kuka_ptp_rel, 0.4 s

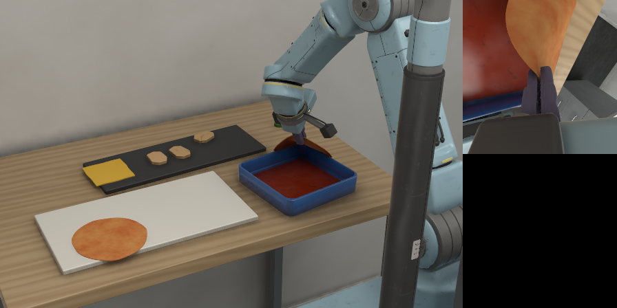R joints -4 20 7 121 -64 46 6, 516 -13 111, 27 -42 -86, 48 -72 50, 2. Torso joints 503. Camera -763 842 888, 78 -41 -47, -47 -88 -1

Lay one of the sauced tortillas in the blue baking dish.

PTP_REL {A1 -6.18, A2 1.97, A3 -1.01, A4 7.11, A5 -6.66, A6 -3.39, A7 16.07}
GRIP(0.4)
